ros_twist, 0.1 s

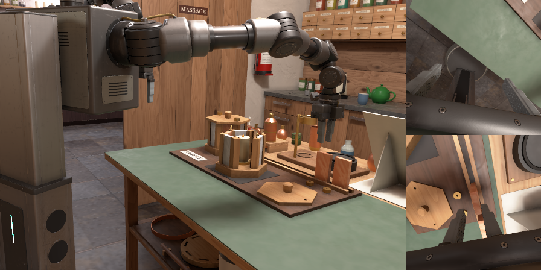R 567 -620 972, 0 0 -100, 89 -45 0, 30. L 317 -4 1076, 0 0 -100, 0 -100 0, 110. Base. Camera -670 -883 1252, 83 50 -23, 52 -85 3

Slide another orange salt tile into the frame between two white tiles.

right_twist: {linear: {x: 0.002, y: -0.007, z: -0.038}, angular: {x: 0.00, y: 0.00, z: 0.00}}
right_gripper: {position: 0.030}
left_twist: {linear: {x: 0.000, y: 0.000, z: 0.000}, angular: {x: 0.00, y: 0.00, z: 0.00}}
left_gripper: {position: 0.110}
cmd_vel: {linear: {x: 0.000, y: 0.000}, angular: {z: 0.00}}
